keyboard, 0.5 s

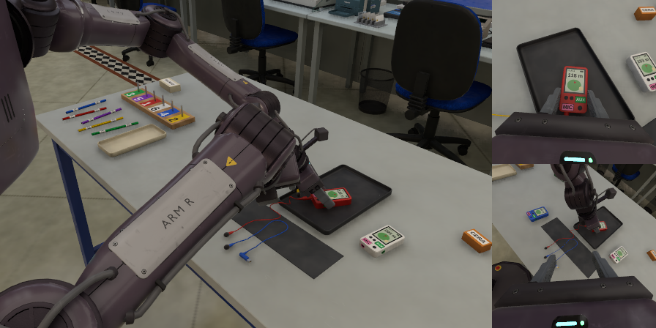R 42 442 630, 16 73 67, 97 -24 3, 70. L 190 614 842, 61 79 12, 20 0 -98, 50. Camera 636, 0 53 85, 100 0 0

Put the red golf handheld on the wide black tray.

L> z14
